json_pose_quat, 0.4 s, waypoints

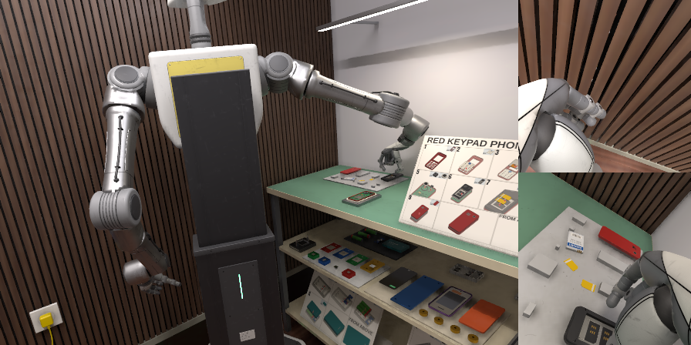R 237 -772 904, -1 7 -100, 96 27 1, 33, tips 14 17 124, 16 84 125, 7 47 80, -11 44 71. L 168 249 623, 36 -66 -66, -63 -69 36, 104, tips 9 10 133, 25 -112 135, 6 -113 135, -11 -113 131. Base. Camera -1014 68 1319, 95 -18 -25, -22 -97 -11
{"right": {"position": [0.237, -0.772, 0.904], "rotation": [0.029, -0.604, -0.796, -0.025], "gripper": 0.033, "thumb": [0.014, 0.017, 0.124], "index": [0.016, 0.084, 0.125], "middle": [0.007, 0.047, 0.080], "ring": [-0.011, 0.044, 0.071]}, "left": {"position": [0.168, 0.249, 0.623], "rotation": [0.293, 0.871, -0.263, 0.294], "gripper": 0.104, "thumb": [0.009, 0.010, 0.133], "index": [0.025, -0.112, 0.135], "middle": [0.006, -0.113, 0.135], "ring": [-0.011, -0.113, 0.131]}, "base": [0.000, 0.000, 0.000]}

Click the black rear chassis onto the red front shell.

{"right": {"position": [0.251, -0.791, 0.886], "rotation": [0.031, -0.586, -0.809, -0.018], "middle": [0.007, 0.047, 0.079]}, "left": {"position": [0.169, 0.249, 0.623]}}
